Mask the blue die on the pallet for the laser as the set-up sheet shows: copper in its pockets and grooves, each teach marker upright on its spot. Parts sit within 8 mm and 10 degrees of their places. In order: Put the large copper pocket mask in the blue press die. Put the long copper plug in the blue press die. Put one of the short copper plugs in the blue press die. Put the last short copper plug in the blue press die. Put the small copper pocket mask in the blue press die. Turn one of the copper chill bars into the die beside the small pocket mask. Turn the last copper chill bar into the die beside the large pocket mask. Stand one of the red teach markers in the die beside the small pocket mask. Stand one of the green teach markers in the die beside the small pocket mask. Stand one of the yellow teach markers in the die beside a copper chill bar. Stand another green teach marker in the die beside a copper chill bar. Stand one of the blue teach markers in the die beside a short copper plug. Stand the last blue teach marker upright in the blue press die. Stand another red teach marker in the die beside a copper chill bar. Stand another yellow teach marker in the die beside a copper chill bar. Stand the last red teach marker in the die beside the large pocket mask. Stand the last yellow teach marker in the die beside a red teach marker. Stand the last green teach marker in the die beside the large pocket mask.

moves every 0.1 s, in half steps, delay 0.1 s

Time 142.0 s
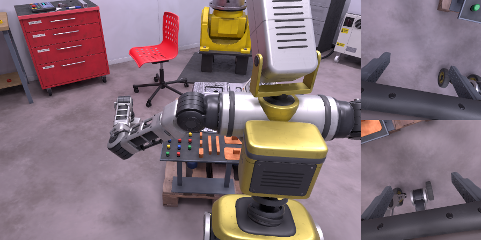C535 R619695487500600500600500490110e672641438 L441704501500600500600500490110e453646430

hold
R506484502504504501500
R515458503511512498500
R525436505517520497500
R531424504519522496500
R537420503521524495500
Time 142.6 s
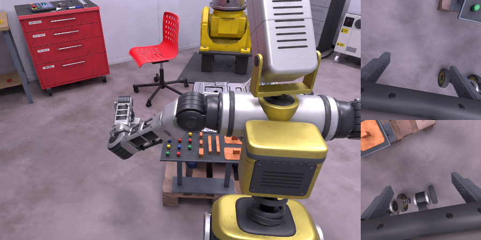C535 R623684488502600510598500480110e676638436 L441704501500600500600500490110e453646430

R538418502522524493500
R542416499520524492500
R544416496520526492500
R545418495520526492500
R547418491520524489500e526448486
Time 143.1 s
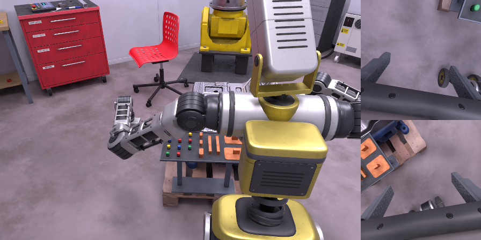C535 R635661487513595528590500457110e683629432 L441704501500600500600500490110e453646430

R546422490518522488500e524434490
R541432489514520490500e521442488
R527456492509514494500e511466491
R511484498
R502498501
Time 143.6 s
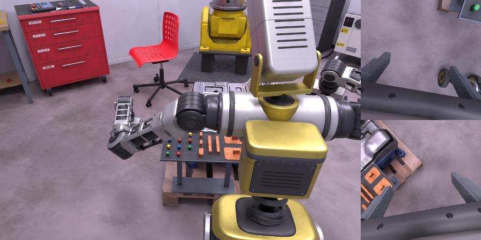C535 R645644485526589537581500442110e689616428 L441703501500600500600500490110e453646430

hold
hold
L502498501
R500500500 L505494506
L513486516503498499500
L522474527506494502500e497490515
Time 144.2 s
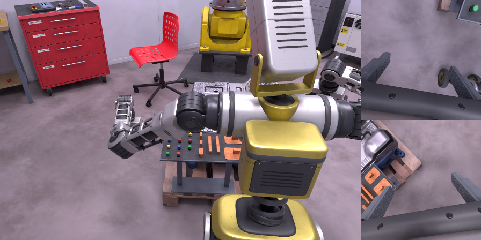C535 R645644485526589537581500442110e689616428 L442703502500600500600500490110e453646431

L531464536508494503500e492482519
L538454543508492503500e495480525
L546446546509490501500e496478531
L552436548511488502500e495474533
L555430543511486502500e495470533
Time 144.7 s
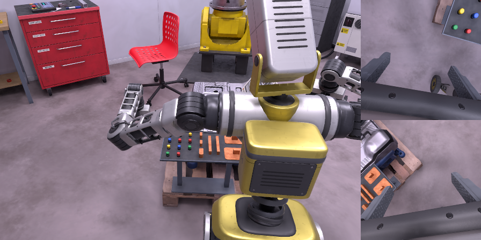C535 R645644485526589537581500442110e689616428 L453691514497600508600503499110e452642437

L559426538511484502500e495464533
L561426532512482503500e493458532
L557424522512478503500e491454530
L554426513511476502500e492454526
L551430503511474502500e491450523
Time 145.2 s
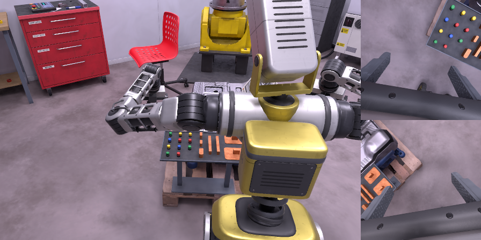C535 R645644485526589537581500442110e689616428 L469670522491598517598506517110e450631445

L544434492509472504500e490446518
L539440483509470504500e491448513
L530448477509468504500e488446506
L522458469509468504500e487452498
L516464462511466502500e489456495
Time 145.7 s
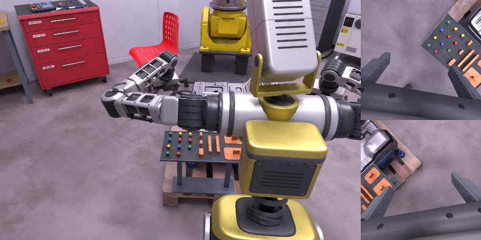C535 R645644485526589537581500442110e689616428 L480653518480595523589507545110e447617450

L510470461509466501500e490456493
L506474460506466502500e488462489
L502480458506466502500e489468488
L498486457506468502500e489472485
L498490460507472500500e490474486
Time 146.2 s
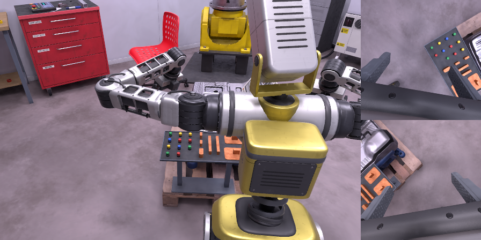C535 R645644485526589537581500442110e689616428 L481646507471593523570505571110e444606448

L498492464507474500500e492482487
Re500500500 L497494469504478501500e494484488
L495496472503482499500e496486488
L498498479503484499500e497488491
L499500484502488501500
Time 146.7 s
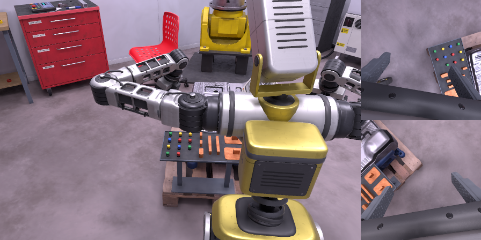C535 R645644485526589537581500442110e689616428 L481644498466592521553500585110e442601443

L498500492
hold
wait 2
B500500501
B500500506
B500500513
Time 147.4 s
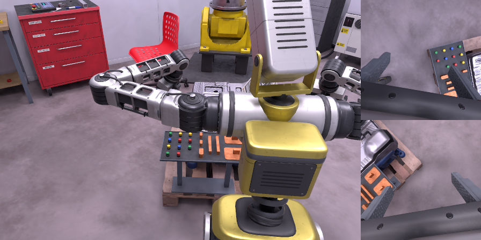C535 R644644485526589537581500442110e689616428 L480644496464591520549500587110e442600443

B500500520
B500500526
L498500499 B500500532
R499500502 B500500539
L498500499500498500500 B500500545
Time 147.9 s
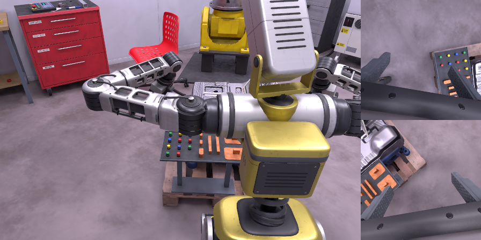C535 R637644491523589539586500449110e685616439 L472644489463591517542500591110e438600432

B500500551
B500500556
R498500499 B500500561
B500500566
B500500570
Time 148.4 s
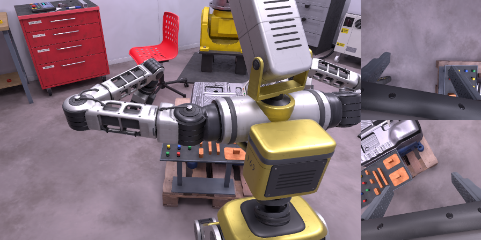C535 R615644504515589543595500468110e673616463 L454644468460591509522500598110e433600406

B500500573
L501500498 B500500576
B500500578
B500500580
R499500502500498500500 B500500581
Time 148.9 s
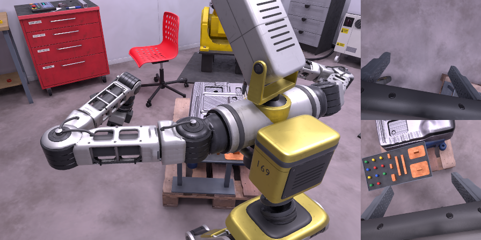C535 R582644514502589545600500496110e649616491 L438644434459591497493500600110e435600368

B500500582
B500500582
B500500582
B500500581
B500500579
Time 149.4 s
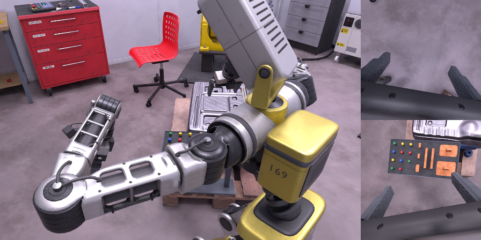C535 R543644514488589543596500528110e615616513 L432644392462591484462500593110e450600329

R501498498 B500500576
B500500573
R500500500 B500500570
B500500567
B500500563
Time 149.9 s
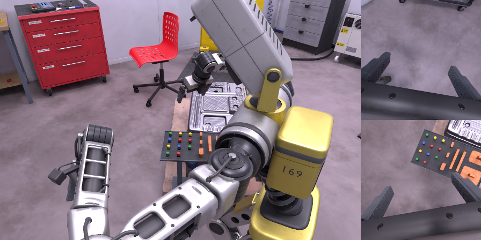C535 R509644503475589538584500555110e578616523 L438644354468591474437500578110e474600299

B500500557
R502500501 B500500552
B500500547
B500500541
L499500502 B500500534
